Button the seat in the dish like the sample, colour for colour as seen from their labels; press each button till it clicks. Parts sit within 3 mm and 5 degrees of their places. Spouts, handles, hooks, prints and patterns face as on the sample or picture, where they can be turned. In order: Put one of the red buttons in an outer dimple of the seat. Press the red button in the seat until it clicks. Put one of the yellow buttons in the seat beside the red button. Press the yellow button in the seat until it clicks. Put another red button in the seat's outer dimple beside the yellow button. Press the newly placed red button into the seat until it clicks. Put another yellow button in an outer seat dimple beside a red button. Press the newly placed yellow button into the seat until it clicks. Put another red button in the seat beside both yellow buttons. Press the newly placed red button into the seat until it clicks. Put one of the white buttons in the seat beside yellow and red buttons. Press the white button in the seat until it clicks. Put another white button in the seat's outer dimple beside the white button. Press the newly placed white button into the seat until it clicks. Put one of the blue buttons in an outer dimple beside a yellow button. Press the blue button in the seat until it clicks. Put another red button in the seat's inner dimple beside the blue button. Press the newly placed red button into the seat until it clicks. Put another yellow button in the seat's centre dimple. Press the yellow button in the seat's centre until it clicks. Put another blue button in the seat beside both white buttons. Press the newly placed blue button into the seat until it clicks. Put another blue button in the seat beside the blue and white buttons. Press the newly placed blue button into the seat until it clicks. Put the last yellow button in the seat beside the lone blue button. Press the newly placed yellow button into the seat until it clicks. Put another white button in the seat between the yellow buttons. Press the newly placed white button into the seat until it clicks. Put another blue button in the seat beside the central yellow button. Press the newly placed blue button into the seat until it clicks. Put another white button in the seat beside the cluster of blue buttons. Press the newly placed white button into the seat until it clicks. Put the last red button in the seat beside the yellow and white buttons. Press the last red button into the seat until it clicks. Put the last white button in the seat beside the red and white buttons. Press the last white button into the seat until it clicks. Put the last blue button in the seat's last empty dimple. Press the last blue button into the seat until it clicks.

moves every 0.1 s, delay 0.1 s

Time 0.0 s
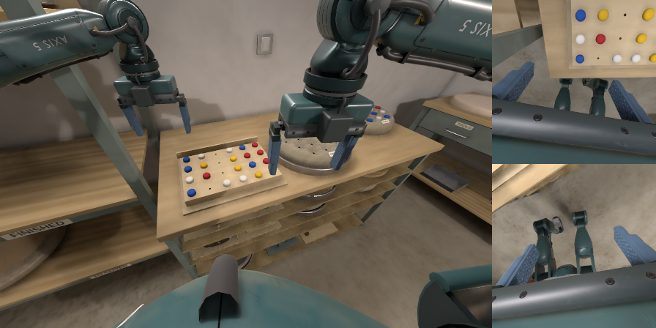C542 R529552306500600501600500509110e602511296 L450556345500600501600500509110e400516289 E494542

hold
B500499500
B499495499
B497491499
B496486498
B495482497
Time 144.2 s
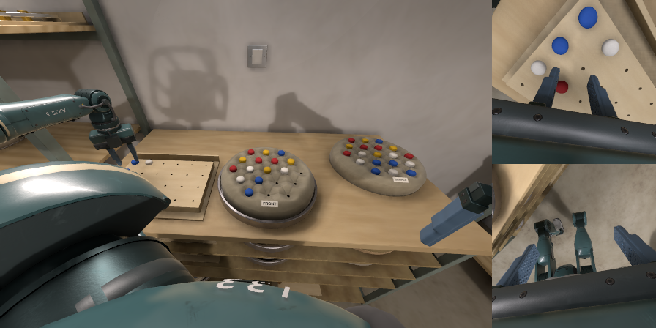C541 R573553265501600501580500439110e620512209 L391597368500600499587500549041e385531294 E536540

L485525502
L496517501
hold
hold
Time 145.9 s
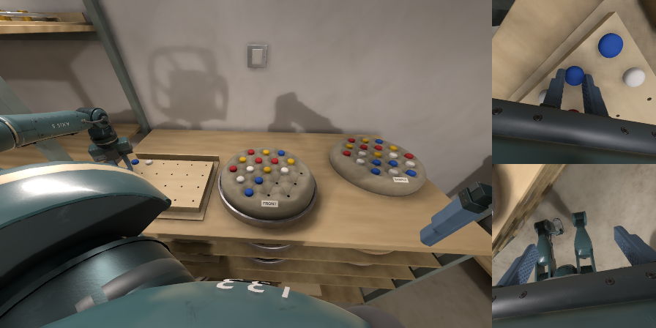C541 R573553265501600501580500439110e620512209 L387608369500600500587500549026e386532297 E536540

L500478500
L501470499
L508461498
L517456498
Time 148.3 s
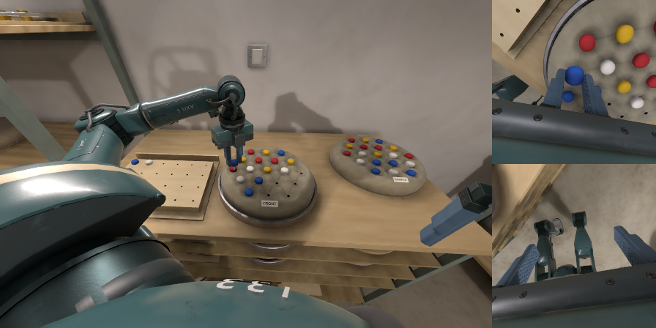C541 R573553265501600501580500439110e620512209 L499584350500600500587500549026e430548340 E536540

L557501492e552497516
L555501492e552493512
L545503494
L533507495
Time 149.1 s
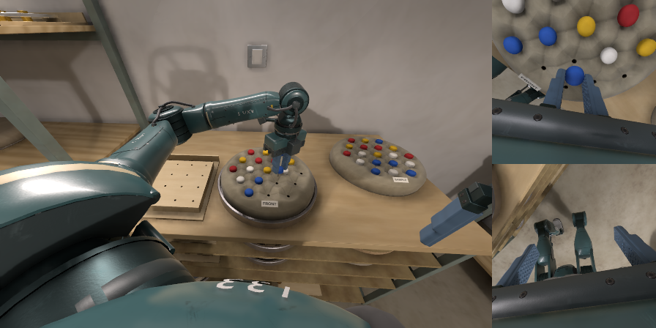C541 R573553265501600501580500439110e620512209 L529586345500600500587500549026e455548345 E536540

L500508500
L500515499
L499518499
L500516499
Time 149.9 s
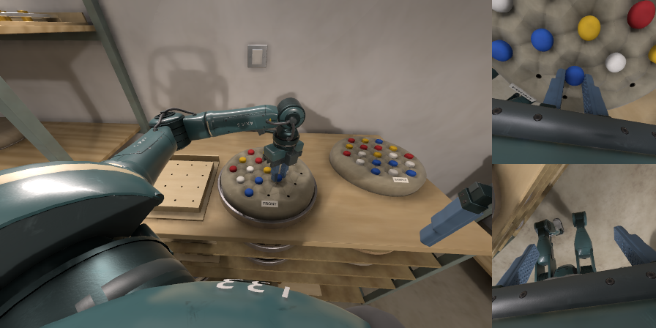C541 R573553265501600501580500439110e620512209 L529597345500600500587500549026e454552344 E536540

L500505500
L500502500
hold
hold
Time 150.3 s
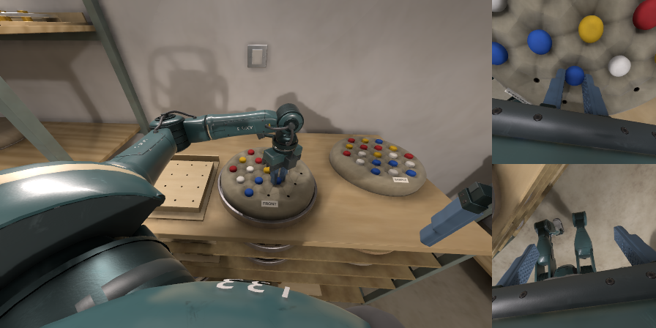C541 R573553265501600501580500439110e620512209 L529599345500600500587500549026e454553344 E536540

L500500500500500500510
L500500500500500500505
hold
hold
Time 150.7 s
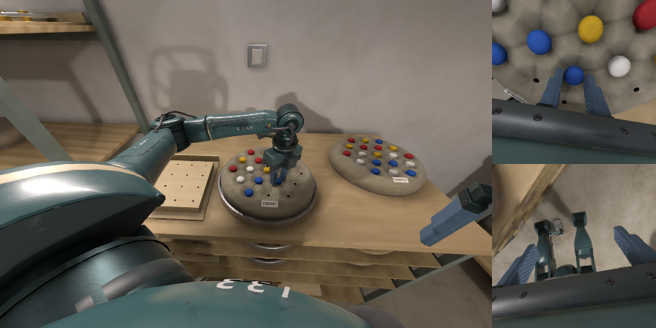C541 R573553265501600501580500439110e620512209 L529599345500600500587500549030e454553344 E536540

L499499500
L500496500
L500493500
L500494500
L500497500
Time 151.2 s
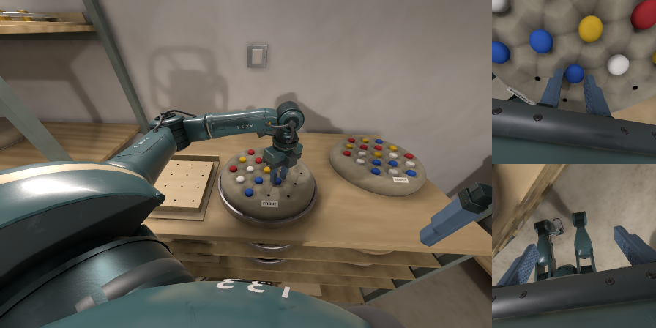C541 R573553265501600501580500439110e620512209 L529597345500600500587500549031e454552344 E536540

hold
L500500500500500500483
hold
hold
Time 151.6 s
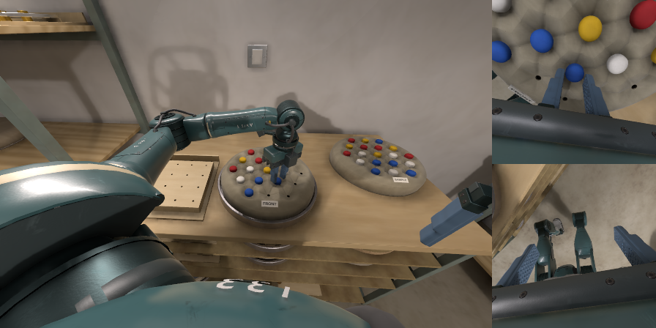C541 R573553265501600501580500439110e620512209 L529596345500600500587500549019e454552344 E536540

hold
L500501500
L500506500
L500512500
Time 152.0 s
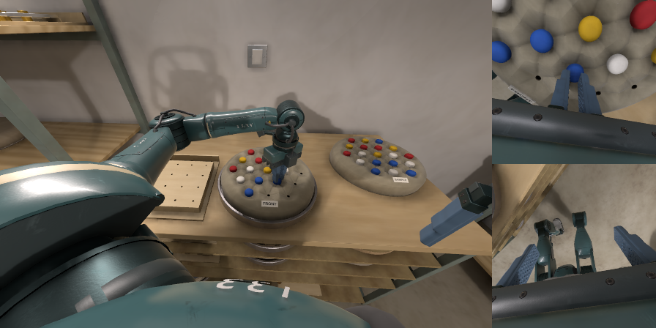C541 R573553265501600501580500439110e620512209 L529597345501600500587500549014e454552344 E536540

L500515500
L500520500
L499521500
hold
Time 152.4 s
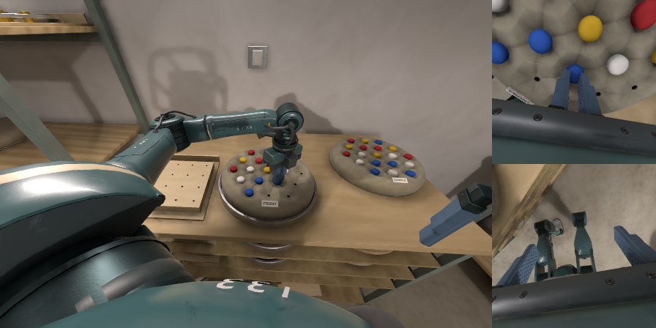C541 R574554266501600501580500439110e621512210 L529598346502600501587498549013e454553345 E536540

hold
L500508500
L497496501499500502529
L484488505499500501500
L467483509
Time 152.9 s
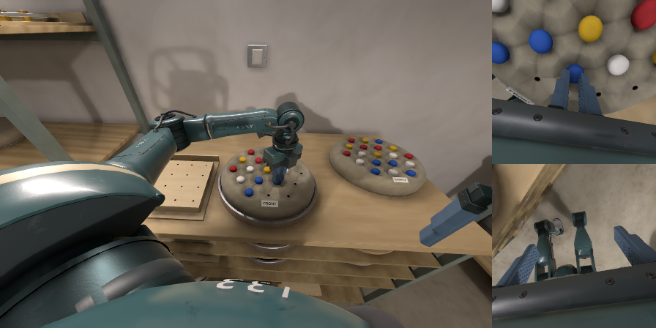C541 R573554265500600500580500439110e620512209 L528596345500600500587500549022e452551344 E536540

L453489512
L448496515
L446500515
L445500515
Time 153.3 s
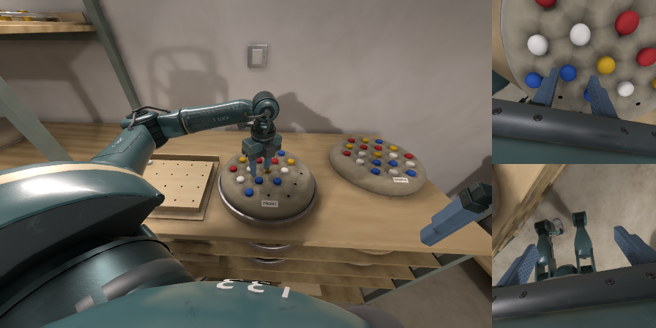C541 R573553265501600501580500439110e620512209 L508593351500600500587500549042e432549340 E536540

L445501515
L445501516
L445501516
L445501515
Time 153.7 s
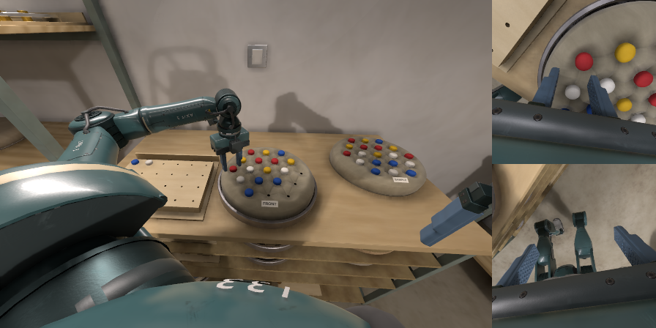C541 R573553265501600501580500439110e620512209 L485593358500600500587500549042e413545330 E536540

L444501515
L445501515
L445500516
L444500516
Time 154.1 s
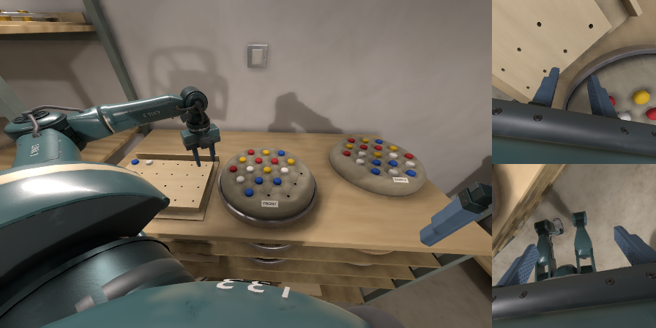C541 R573553265501600501580500439110e620512209 L461593365500600500587500549042e400540319 E536540

L445501515
L445501515
L445501515
L445501516e491498487
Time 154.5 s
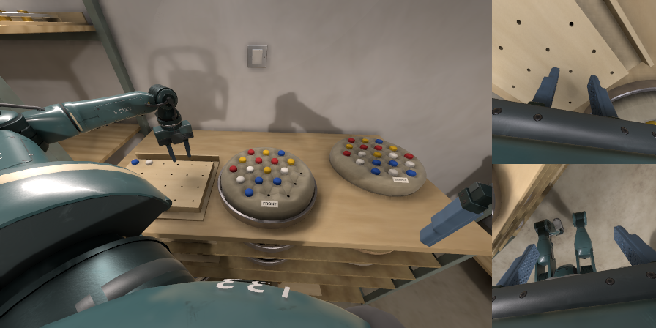C541 R573553265501600501580500439110e620512209 L438593372500600500587500549042e393536311 E536540

L445501516
L446502515
L446508514
L451515514
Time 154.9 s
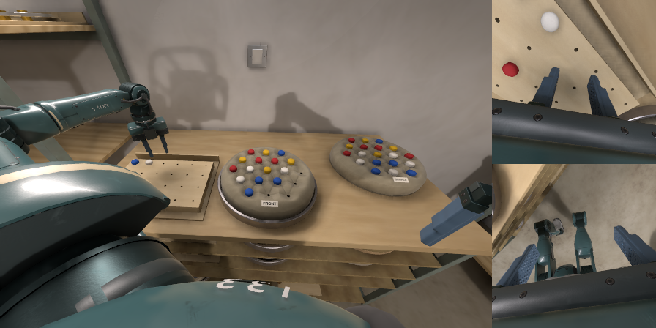C541 R573553265501600501580500439110e620512209 L415594379500600500587500549042e392536308 E536540

L467523510
L485526505
L496517501
L499506500
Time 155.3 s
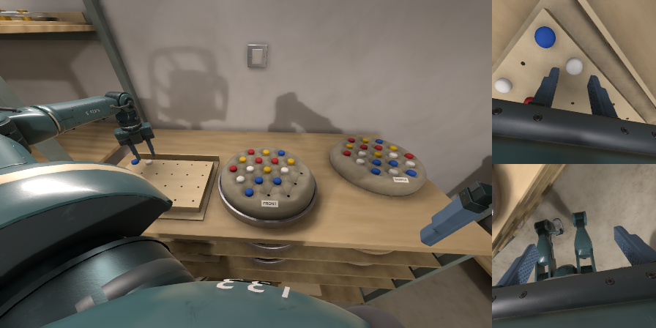C541 R573553265501600501580500439110e620512209 L403603383500600500587500549042e392536309 E536540

hold
hold
L501507501500500500497
L501513502
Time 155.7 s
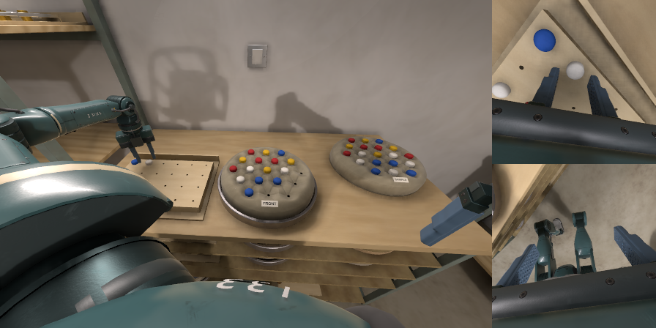C541 R573553265501600501580500439110e620512209 L403604383500600500587500549042e393536310 E536540

L501512501
L500507500500500500461
hold
L500500500
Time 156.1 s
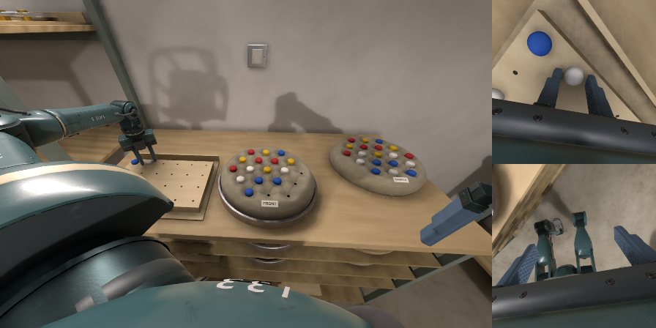C541 R573553265501600501580500439110e620512209 L403609383500600500587500549027e393537311 E536540

hold
hold
hold
L500498500
L500493500
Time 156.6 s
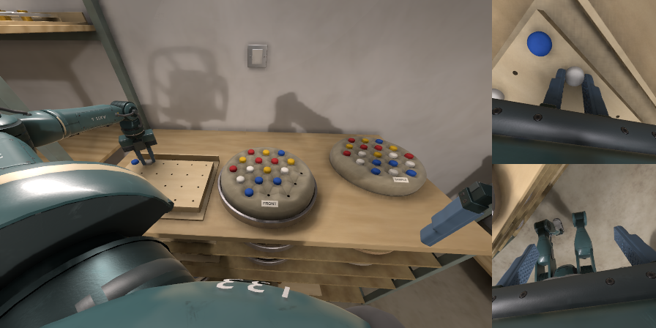C541 R573553265501600501580500439110e620512209 L403608383500600500587500549026e393537310 E536540

L500486500
L500478500
L501470499
L507462497
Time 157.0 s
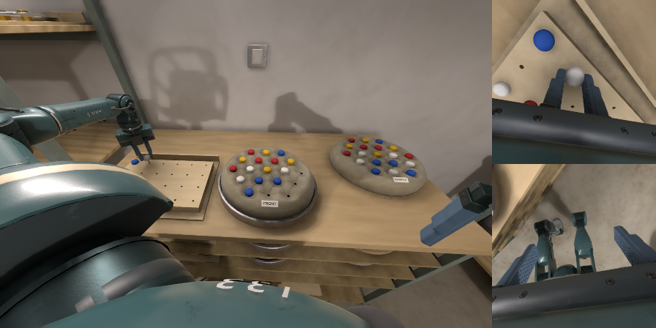C541 R573553265501600501580500439110e620512209 L403599383500600500587500549026e392536309 E536540

L516458494
L529466488e497500496
L542478483e497502495
L549490480
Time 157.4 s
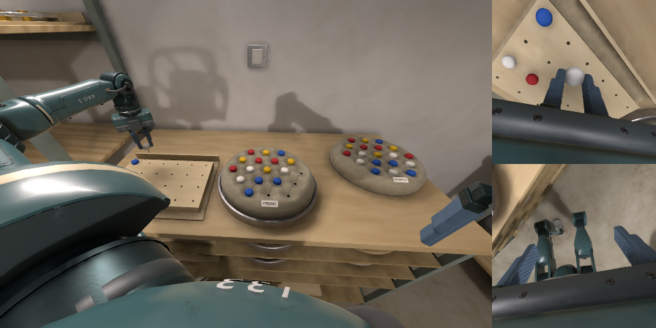C541 R573553265501600501580500439110e620512209 L414585378499600501587500549026e391536307 E536540

L552497479
L552501479
L552501479
L552501479
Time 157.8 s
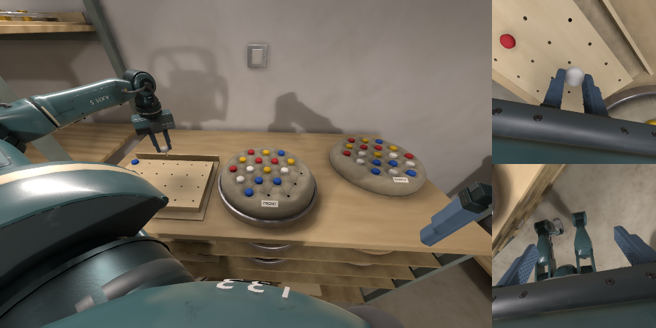C541 R573553265501600500580500439110e620512209 L436584369499600500587500549026e392536308 E536540

L553500479
L551500479
L552500479
L552501479
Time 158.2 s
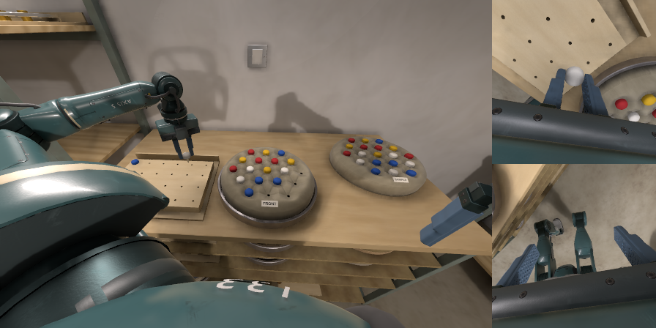C541 R573553265501600501580500439110e620512209 L458584359499600500587500549026e397539316 E536540

L553500479
L552500479
L551500479e531508529
L552500479
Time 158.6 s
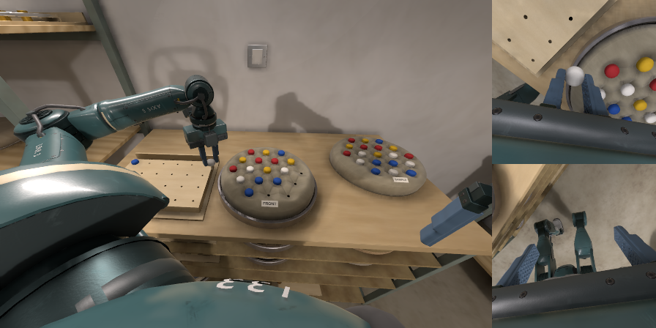C541 R573553265501600501580500439110e620512209 L480584350500600500587500549026e409543328 E536540

L552500480
L552501479
L552500479
L552500479
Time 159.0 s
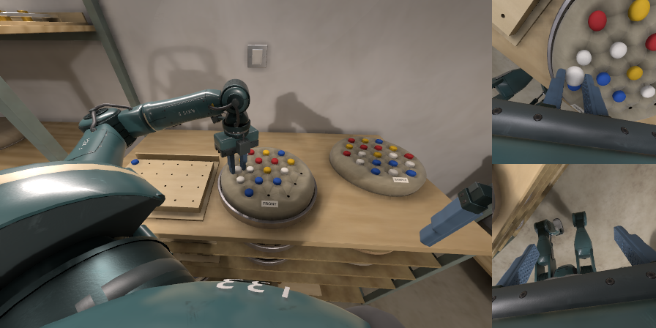C541 R573553265501600501580500439110e620512209 L502584340500600500587500549026e429547339 E536540

L549501480e549502516
L540504483e540500510
L529506488e528495506
L515506493e512493503
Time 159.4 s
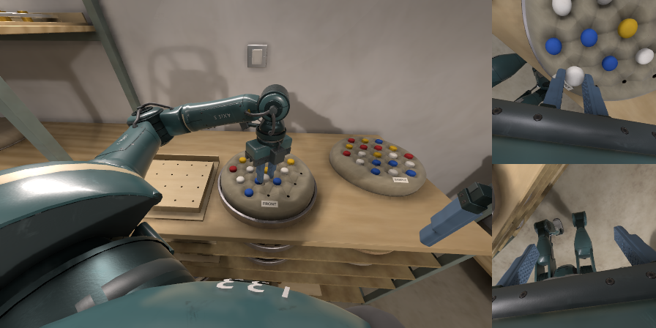C541 R573554266501600501580500439110e620512209 L519586333500600500587501549026e446548344 E536540

L505503498e503497501
hold
hold
L500507500
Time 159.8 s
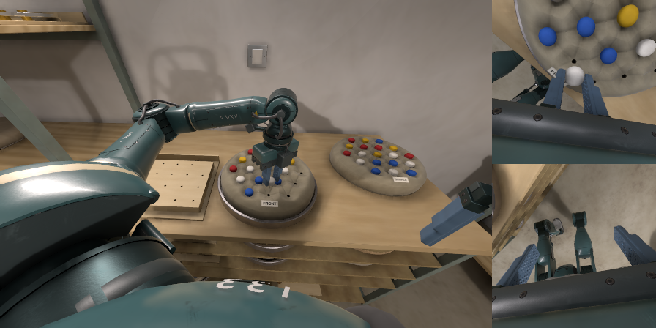C541 R573553265501600501580500439110e620512209 L520586332500600500587500549026e447546344 E536540

L500515499
L499518499
L499517500
L500515500
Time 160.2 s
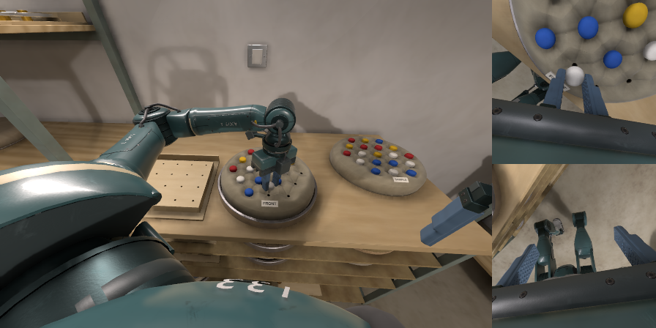C541 R573553265501600501580500439110e620512209 L520593332500600500587500549026e446549344 E536540

L500514500
L500512500
L500510500
hold
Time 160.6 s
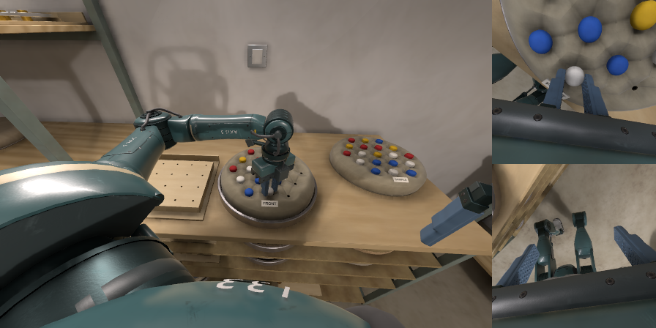C541 R573553265501600501580500439110e620512209 L520598332500600500587500549026e446551343 E536540

L500502500
L500500500
hold
L500500500500500500510
L500500500500500500505
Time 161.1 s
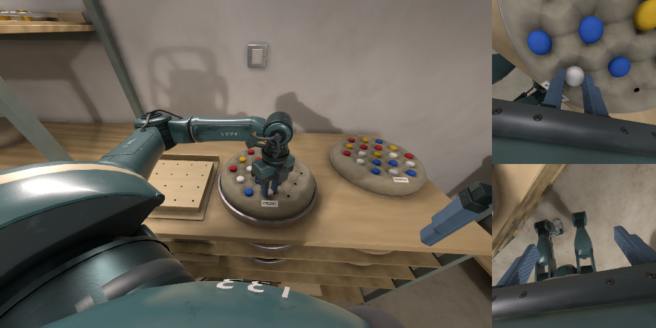C541 R573553265501600501580500439110e620512209 L520599332500600500587500549027e446551343 E536540

hold
hold
L500499500
L500496500
L500493500
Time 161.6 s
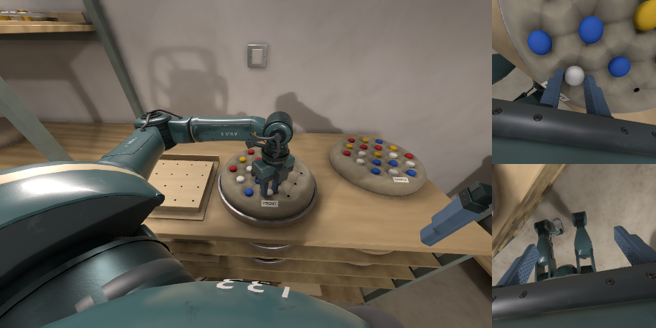C541 R573553265501600501580500439110e620512209 L520598332500600500587500549031e446551343 E536540

L500494500
hold
hold
L500500500500500500483
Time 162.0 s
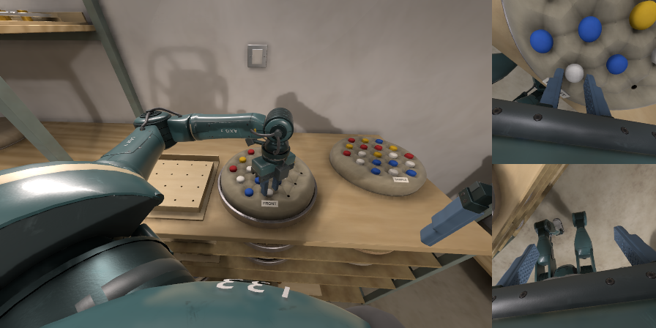C541 R573553265501600501580500439110e620512209 L520596332500600500587500549031e446551344 E536540

hold
hold
hold
L500501500
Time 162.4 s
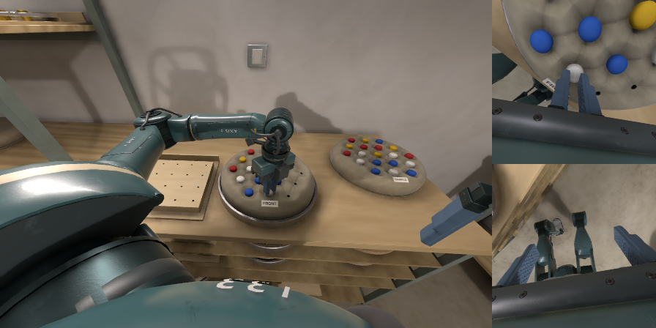C541 R573553265501600501580500439110e620512209 L520596332500600500587500549014e446551344 E536540

L500506500
L500511500
L500514500
L499519500
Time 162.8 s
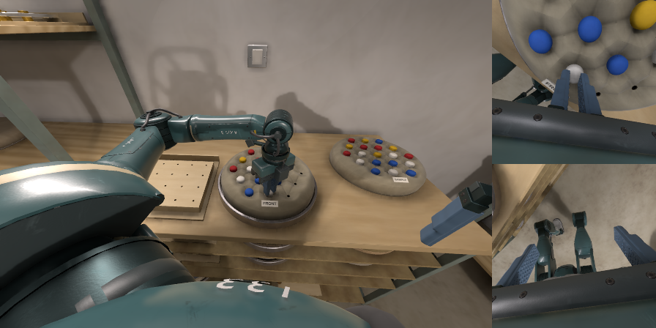C541 R573553266501600501580500439110e621512209 L521598332501600500587499549013e446551344 E536540

L499519500
hold
hold
hold
L499506500
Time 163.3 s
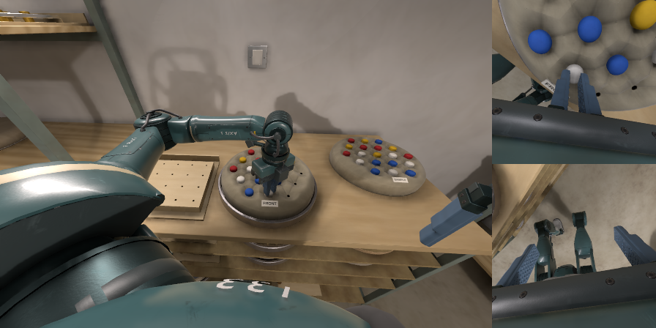C541 R574553266501600501580500439110e621512210 L521598333501600501587499549013e446551344 E536540

L497495500499500501528
L484487502
L469483505
L456490507
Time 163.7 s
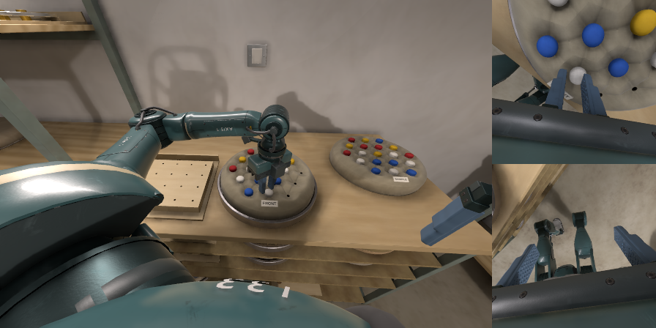C541 R573553265501600501580500439110e620512209 L514593333500600500587500549031e440549343 E536540

L450497508
L448500508
L448500508
L447501509
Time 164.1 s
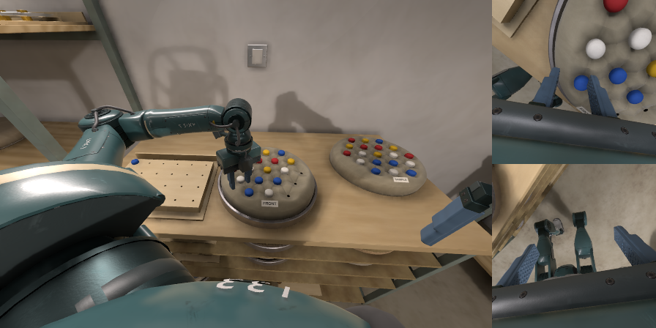C541 R573553265501600501580500439110e620512209 L492592337501600500587499549041e417546333 E536540

L447501509
L447501508
L447501508
L448501508
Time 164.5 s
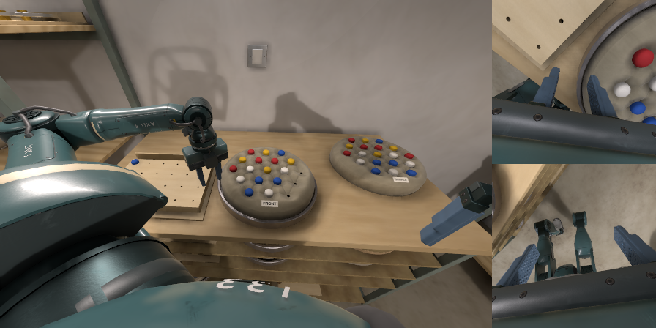C541 R573553265500600501580500439110e620512209 L470593341501600500587499549041e398540317 E536540

L447500509
L447500508e477487459
L448501508e481491461
L447501509e486493465
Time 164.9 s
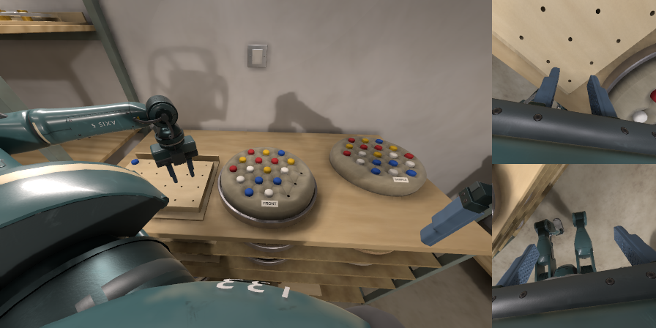C541 R573553265500600501580500439110e620512209 L448593345500600500587500549041e387534300 E536540

L447501508
L447501508
L448501508
L447501508
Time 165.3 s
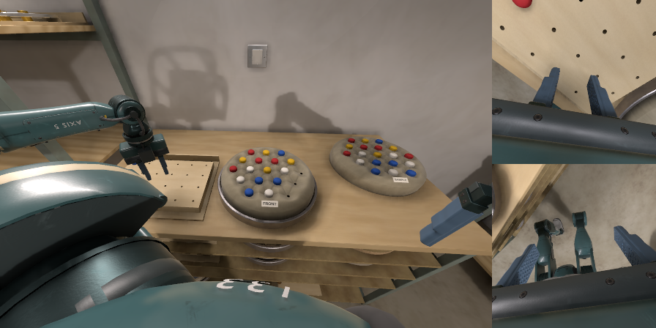C541 R573553265501600501580500439110e620512209 L425594349500600500587500549041e383531287 E536540

L448503508e497500485
L450509508e498502490
L454516507e499502495
L470522504e500501500
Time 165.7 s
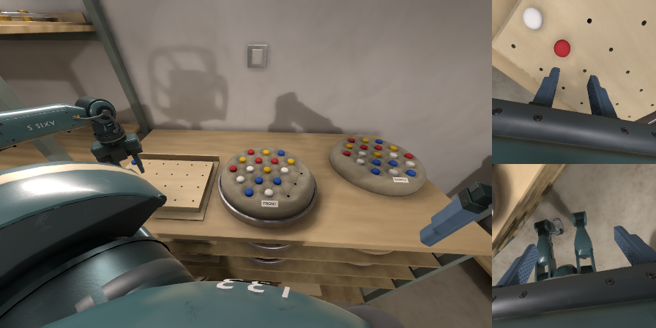C541 R573553265501600501580500439110e620512209 L404597353500600500587500549041e382531282 E536540

L486523502e500502502
L496515501
L499506501
L501501500
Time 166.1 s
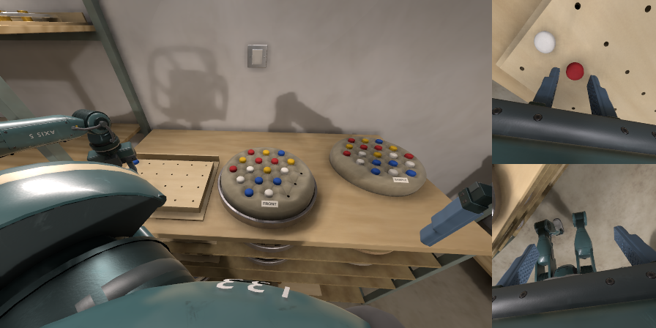C541 R573553265501600501580500439110e620512209 L400604354500600500587500549041e382531282 E536540

hold
L501501500500500500497
L501507500
L502513499
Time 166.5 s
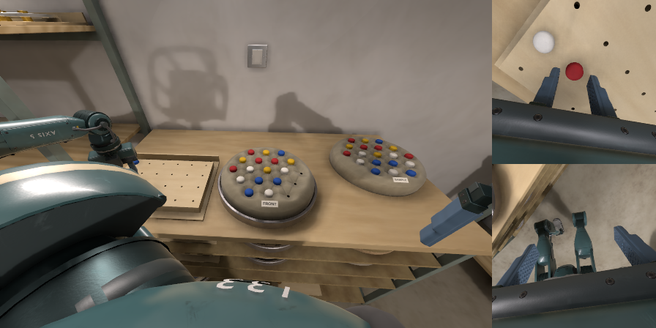C541 R573553265501600501580500439110e620512209 L401605353500600500587500549038e382531283 E536540

L501512499
L500507499500500500461
hold
L500500500
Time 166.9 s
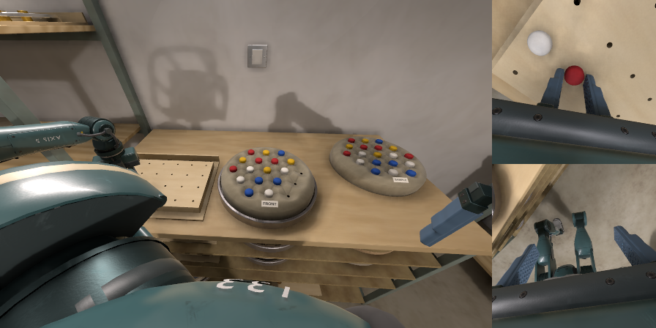C541 R573553265501600501580500439110e620512209 L401609353500600500587500549026e382531283 E536540

hold
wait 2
L500498500
L500493500
L500486500
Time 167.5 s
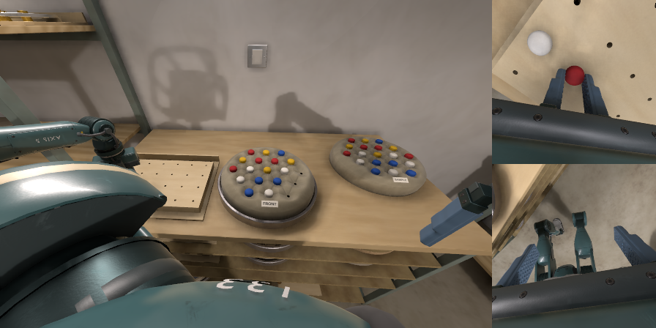C541 R573553265501600501580500439110e620512209 L401608353500600500587500549026e382531283 E536540

L500478500
L502471500e499500494
L508462500
L517456501
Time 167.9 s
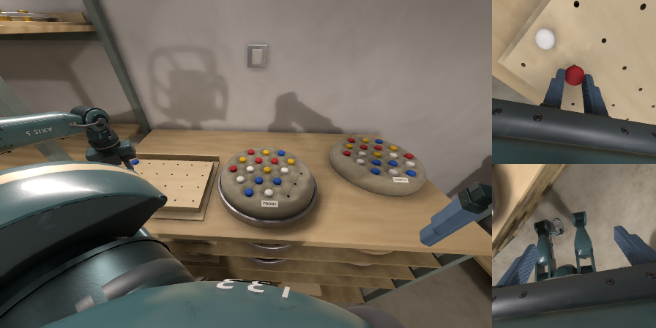C541 R573553265501600500580500439110e620512209 L401598353500600500587500549026e382530281 E536540

L533465502
L546479502
L554491503e505505525
L556498503e507508530
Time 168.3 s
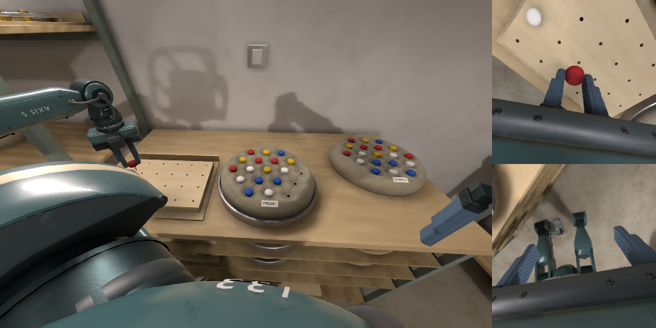C541 R573553265501600501580500439110e620512209 L416585353500600500587500549026e383530287 E536540

L557501503e509509533
L556501502e512508535
L556500502e516511539
L556500503
